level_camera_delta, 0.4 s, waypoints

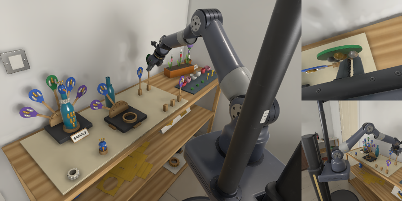R 0 464 1131, -42 83 36, 65 -1 76, 9. Base. Camera 625, 1 52 85, 100 -2 0

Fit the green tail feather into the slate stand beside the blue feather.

R482444442500500500491 B500500500
